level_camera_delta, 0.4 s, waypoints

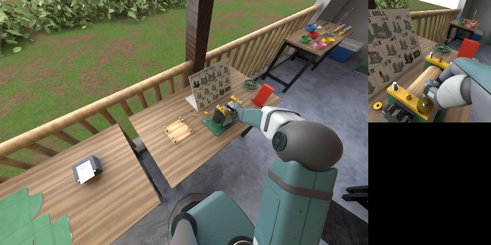R 279 659 512, -36 87 34, 69 0 72, 0, tips 28 68 107, 17 53 123, 7 45 62. Base. Head 60 57. Camera 1627, 0 84 54, 100 0 0

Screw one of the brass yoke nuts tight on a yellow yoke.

R499497497t492498502i507467476m500500500 B500500500 E500500
